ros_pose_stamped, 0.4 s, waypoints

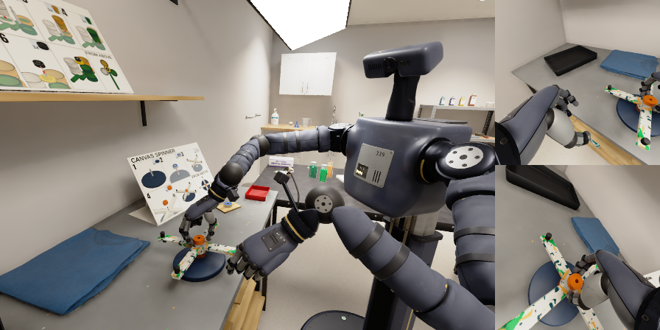R 651 -78 93, 0 0 -100, 100 -1 0, 39, tips 15 20 124, 23 74 125, 7 74 125, -10 40 64, -22 39 58. L 569 140 156, 17 -47 -86, -94 -35 0, 39, tips 15 -10 124, 15 -83 126, 6 -44 74, -10 -40 66, -22 -39 60. Camera 694 555 512, -28 -92 -28, -96 28 2
right_pose: {position: {x: 0.6514, y: -0.0783, z: 0.0927}, orientation: {x: -0.709, y: -0.705, z: 0.000, w: 0.002}}
right_gripper: {position: 0.0392}
right_thumb: {thumb_x: 0.0151, thumb_y: 0.0199, thumb_z: 0.1243}
right_index: {index_x: 0.0234, index_y: 0.0737, index_z: 0.1253}
right_middle: {middle_x: 0.0065, middle_y: 0.0744, middle_z: 0.1253}
right_ring: {ring_x: -0.0097, ring_y: 0.0405, ring_z: 0.0644}
right_little: {little_x: -0.0216, little_y: 0.0392, little_z: 0.0582}
left_pose: {position: {x: 0.5686, y: 0.1402, z: 0.1561}, orientation: {x: 0.792, y: -0.552, z: 0.213, w: 0.149}}
left_gripper: {position: 0.0385}
left_thumb: {thumb_x: 0.0152, thumb_y: -0.0098, thumb_z: 0.1240}
left_index: {index_x: 0.0153, index_y: -0.0831, index_z: 0.1257}
left_middle: {middle_x: 0.0060, middle_y: -0.0436, middle_z: 0.0742}
left_ring: {ring_x: -0.0099, ring_y: -0.0401, ring_z: 0.0663}
left_little: {little_x: -0.0216, little_y: -0.0392, little_z: 0.0598}

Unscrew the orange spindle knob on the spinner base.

right_pose: {position: {x: 0.6534, y: -0.0782, z: 0.0921}, orientation: {x: -0.932, y: -0.362, z: 0.001, w: -0.001}}
right_gripper: {position: 0.0395}
right_thumb: {thumb_x: 0.0152, thumb_y: 0.0198, thumb_z: 0.1243}
right_index: {index_x: 0.0234, index_y: 0.0737, index_z: 0.1254}
right_middle: {middle_x: 0.0065, middle_y: 0.0751, middle_z: 0.1252}
right_ring: {ring_x: -0.0097, ring_y: 0.0405, ring_z: 0.0657}
right_little: {little_x: -0.0215, little_y: 0.0392, little_z: 0.0594}
left_pose: {position: {x: 0.5688, y: 0.1405, z: 0.1562}, orientation: {x: 0.792, y: -0.552, z: 0.213, w: 0.149}}
left_index: {index_x: 0.0154, index_y: -0.0834, index_z: 0.1257}
left_middle: {middle_x: 0.0060, middle_y: -0.0436, middle_z: 0.0736}
left_ring: {ring_x: -0.0098, ring_y: -0.0402, ring_z: 0.0667}
left_little: {little_x: -0.0214, little_y: -0.0388, little_z: 0.0592}
